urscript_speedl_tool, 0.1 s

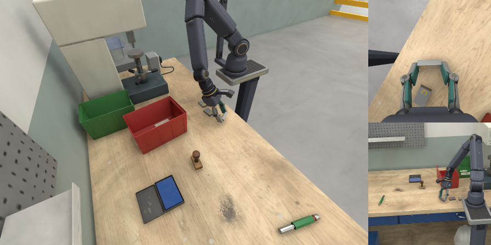R 140 558 589, 42 90 -13, -48 10 -87, 49. Camera 596, -5 71 70, 100 7 0

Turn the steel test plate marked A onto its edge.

speedl(in_tool([-0.012, -0.001, 0.004, 0.04, 0.59, -0.26]), a=5)
rq_move(150)
